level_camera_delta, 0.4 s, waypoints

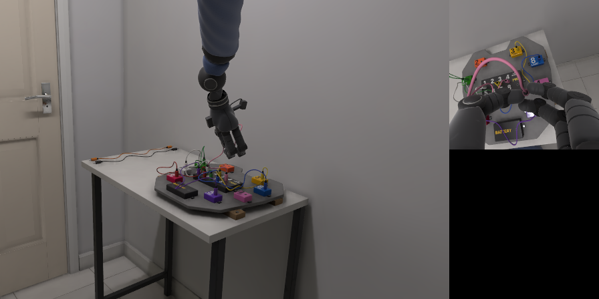R 44 337 1192, 27 89 37, 45 22 -87, 0, tips 0 -10 158, 15 13 161, -15 1 156. Base. Camera 1335, 2 27 96, 100 -6 0

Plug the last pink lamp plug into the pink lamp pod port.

R555565486502500499500t500514491i500483491m500497497 B500500500
